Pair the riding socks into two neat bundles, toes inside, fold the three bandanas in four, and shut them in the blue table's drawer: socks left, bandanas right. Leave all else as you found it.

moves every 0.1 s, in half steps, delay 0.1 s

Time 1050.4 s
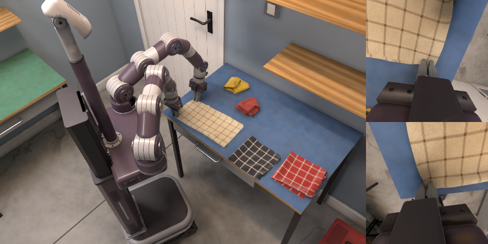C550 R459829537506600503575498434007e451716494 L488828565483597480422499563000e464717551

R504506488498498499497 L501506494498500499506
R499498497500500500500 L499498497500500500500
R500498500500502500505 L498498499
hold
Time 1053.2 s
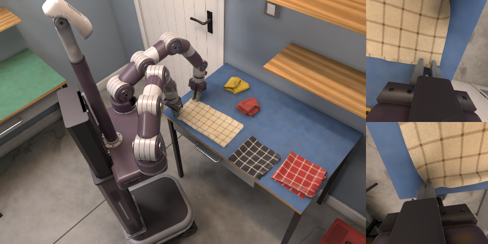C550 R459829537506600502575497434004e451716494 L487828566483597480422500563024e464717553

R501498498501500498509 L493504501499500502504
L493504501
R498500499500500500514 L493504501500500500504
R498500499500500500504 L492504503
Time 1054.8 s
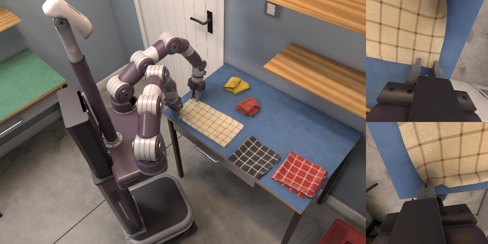C550 R459829537506600503575498434004e451716494 L486828567483597480422499563031e463717553

L496496498
L496492498
L494492495500502500500
L493496492500504500500
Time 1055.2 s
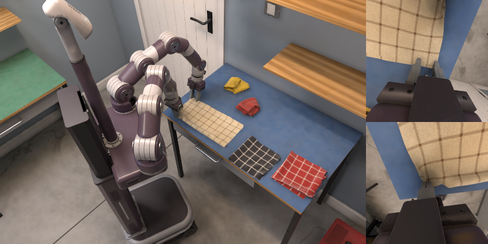C550 R459829537506600503575498434002e451716494 L485827567483597480423499563032e462716553

L495500493
L497502496
L499502497
hold
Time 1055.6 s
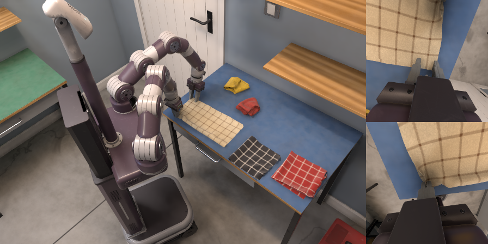C550 R459829537506600503575498434002e451716494 L485828567483597480423500564032e463716553

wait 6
L501500498
L502502496
L502504496501502498500
L500506496
hold
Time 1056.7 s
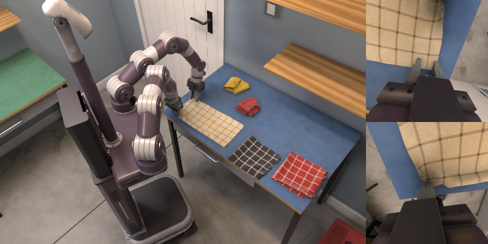C550 R459829537506600503575498434002e451716494 L485828567483597481424500565032e463716553

hold
L502504496
hold
L500504496500500500500
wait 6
L502504496500500500497
hold
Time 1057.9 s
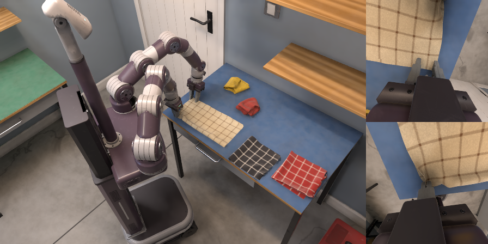C550 R459829537506600503575498434002e451716494 L485828567483597481424499565032e463716553

hold
L500506496
L500506496500500500497
L502504496
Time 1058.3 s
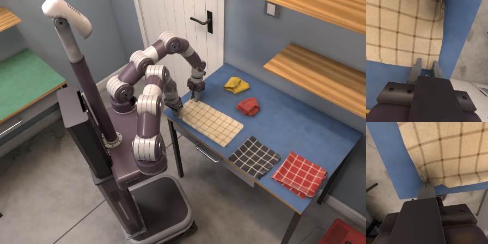C550 R459829537506600503575498434002e451716494 L485828566483597481424499565026e463716552

L500504496500500500496
hold
L500504496500500500497
hold
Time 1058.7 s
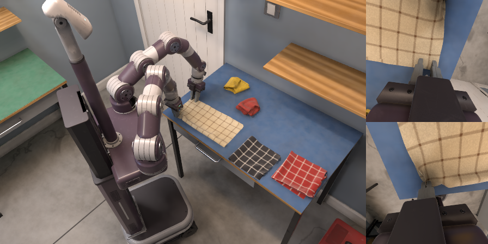C550 R459829537506600503575498434002e451716494 L485828566483597481424499565020e463716552

L501506494499500502497
hold
L501504494500500500497
hold
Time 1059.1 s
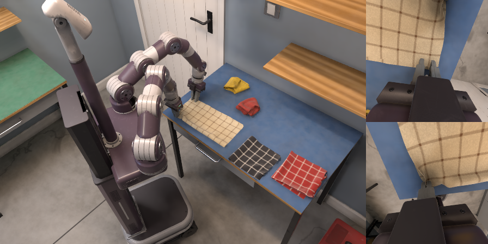C550 R459829537506600503575498434002e451716494 L486828566483597481424499565014e463716552

L500504496500500500497
L501506494
L501506494498500499497
L501504494
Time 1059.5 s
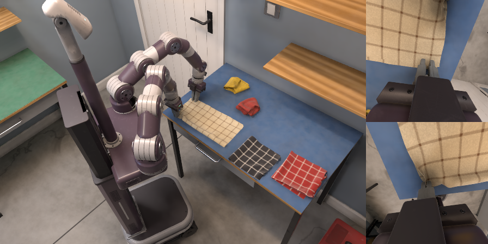C550 R459829537506600503575498434002e451716494 L486828565483597481424499565007e464716552

hold
L500504496
L501506494
hold
L501504494
hold
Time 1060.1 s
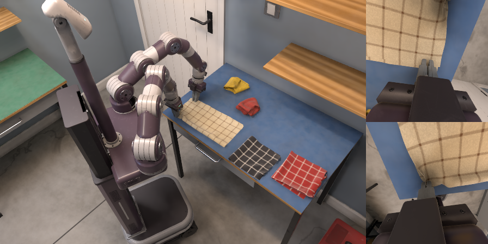C550 R459829537506600503575497434002e451716494 L487828565483597481424499565006e464716552

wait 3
L500506496
hold
hold
L500504496
hold
L500506496500500500500
hold
L500504496
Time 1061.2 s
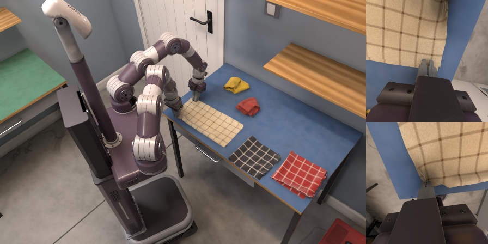C550 R459829537506600503575498434002e451716494 L487828565483597481424499565006e464717551

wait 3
L500506496500500500497
hold
L498504495
hold
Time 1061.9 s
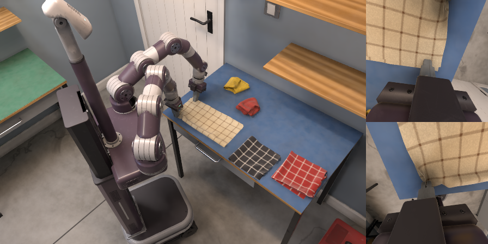C550 R459829537506600503575498434002e451716494 L487828565483597482424499565000e464716551

hold
L498506495
hold
hold
L498504495
hold
hold
L498506495
hold
hold
L498504495
hold
hold
hold
L498506495
hold
hold
L498504495
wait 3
L498506495
hold
hold
L498504495
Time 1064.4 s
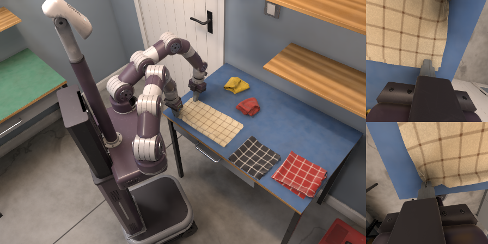C550 R459829537506600503575498434002e451716494 L487828565483597482424499565000e464716551

hold
hold
L498506495
hold
hold
L498504495
hold
hold
hold
L498506495
hold
hold
L498504495
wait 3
L498506495
hold
hold
L498504495
hold
hold
L498506495
hold
hold
L498504495
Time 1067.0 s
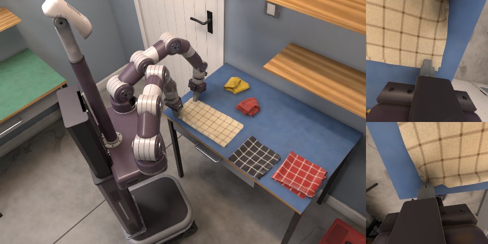C550 R459829537506600503575498434002e451716494 L487828565483597482424499565000e464716551

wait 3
L498494495
L498486495
L499486497
hold
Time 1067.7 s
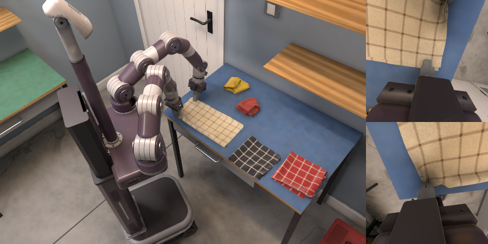C550 R459829537506600503575498434002e451716494 L487826565483597481424499565000e463715551

hold
hold
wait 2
L491498504498500499540
L473496522496500498540
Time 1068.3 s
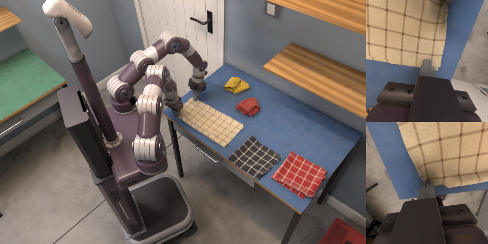C550 R459829537506600503575498434002e451716494 L487826565483597481424499565000e463715551

L465496529499500497540
L477500518501498498515
L492504503500500500500
L499508497
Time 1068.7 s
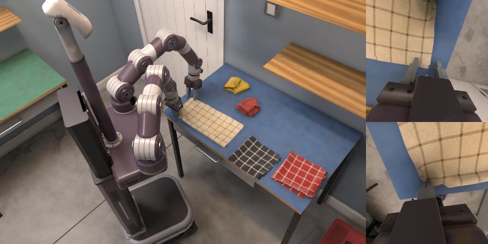C550 R459829537506600503575497434002e451716494 L481827570484597480424501564043e460714555

L499508497
L499504497
hold
hold
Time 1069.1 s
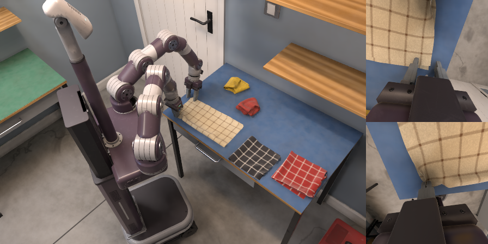C550 R459829537506600503575498434002e451716494 L481828569484597480424501565043e460715555

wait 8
L499496497500492500500
L500494496500484500500
hold
hold
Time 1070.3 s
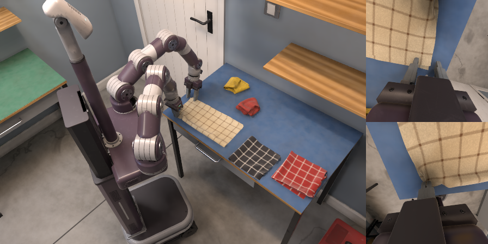C550 R459829537506600503575498434002e451716494 L481828569485597479420501560043e460715555

hold
L499500497
L497504496500498500500
L497506496
L497506496
